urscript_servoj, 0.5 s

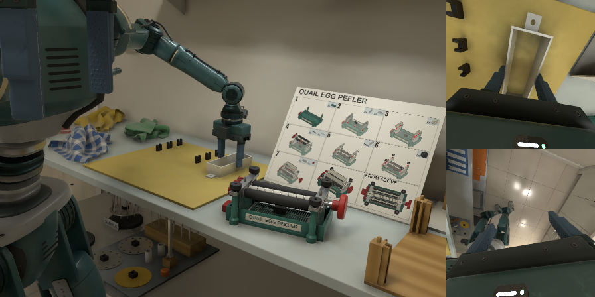R joints 12 116 13 117 -55 99 -150, 303 -373 1243, 0 0 -100, 0 -100 0, 110. L joints 68 92 -98 92 90 -60 60, 319 557 887, 0 0 -100, 86 -51 0, 59. Torso joints 476. Base. Camera 481 -707 1304, -14 95 -28, 99 16 4
servoj([0.2080, 2.0275, 0.2231, 2.0409, -0.9642, 1.7302, -2.6184]) # right
rq_move(0) # right
servoj([1.1903, 1.6025, -1.7098, 1.6100, 1.5646, -1.0509, 1.0481]) # left
rq_move(119) # left
set_torso([0.476])
set_base([0.000, 0.000, 0.0000])

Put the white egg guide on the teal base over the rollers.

servoj([0.2065, 2.0278, 0.2233, 2.0400, -0.9645, 1.7296, -2.6191]) # right
servoj([1.2334, 1.6561, -1.6205, 1.7953, 1.5123, -1.1921, 1.0612]) # left
rq_move(142) # left
set_base([0.000, 0.000, -0.0003])
